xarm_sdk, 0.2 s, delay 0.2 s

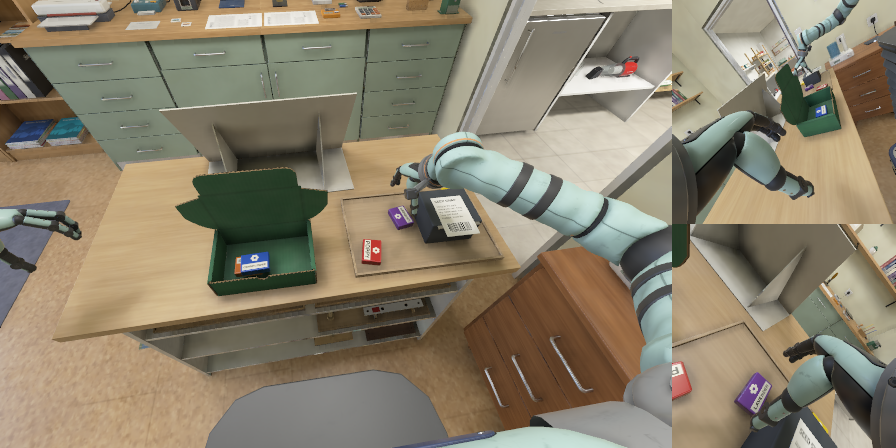R 513 -230 972, -1 0 -100, 98 18 -1, 81, tips 12 -10 103, 18 87 105, 3 89 106. L 409 425 1044, -8 -35 -93, -53 81 -26, 70, tips 13 2 104, 18 -81 105, 4 -81 105. Base. Head -8 50. Camera 93 -10 1451, 60 -9 -80, -14 -99 1
right.set_servo_cartesian([513.2, -229.9, 971.7, -179.6, -0.1, 100.3])
right.set_gripper_position(850)
right.move_thumb(12.2, -9.8, 103.4)
right.move_index(18.1, 87.4, 104.8)
right.move_middle(3.1, 88.5, 105.6)
left.set_servo_cartesian([408.6, 425.1, 1043.9, -164.7, -14.3, -151.0])
left.set_gripper_position(739)
left.move_thumb(12.8, 1.8, 104.4)
left.move_index(17.7, -80.7, 105.1)
left.move_middle(3.8, -81.1, 105.0)
base.move(0.0, 0.0, 0.0)
head.move(-7.9, 49.9)

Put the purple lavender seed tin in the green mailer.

right.set_servo_cartesian([522.0, -244.5, 934.5, -179.9, 0.0, 100.6])
right.move_thumb(12.3, -10.0, 103.8)
right.move_index(18.1, 89.2, 104.7)
right.move_middle(3.2, 88.7, 105.6)
left.set_servo_cartesian([408.7, 424.7, 1044.0, -164.7, -14.3, -150.9])
left.set_gripper_position(741)
left.move_thumb(12.8, 2.0, 104.3)
left.move_index(17.7, -80.1, 105.0)
left.move_middle(3.7, -80.4, 104.8)
base.move(0.1, -0.1, 0.0)
head.move(-7.8, 49.9)
